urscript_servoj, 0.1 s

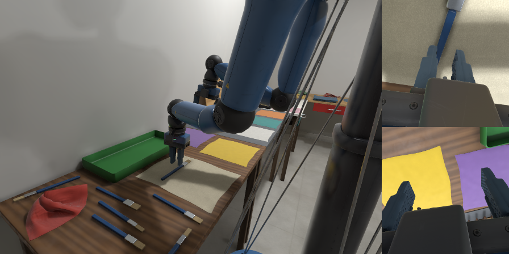R joints -3 -1 119 0 -110 -87, 441 -196 223, 14 1 -99, 99 0 14, 94. L joints -28 9 77 0 -86 -55, 438 24 53, 0 0 -100, -99 -13 0, 24. Torso joints 806. Base. Camera -2 626 456, 50 -80 -32, -84 -54 4
servoj([-0.0557, -0.0140, 2.0755, -0.0022, -1.9196, -1.5202]) # right
rq_move(0) # right
servoj([-0.4913, 0.1485, 1.3498, 0.0007, -1.4937, -0.9518]) # left
rq_move(191) # left
set_torso([0.806])
set_base([0.000, 0.000, 0.0000])

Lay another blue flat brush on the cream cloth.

servoj([-0.4716, 0.0977, 1.4360, 0.0004, -1.5299, -0.8518]) # left
set_base([0.000, 0.000, 0.0001])
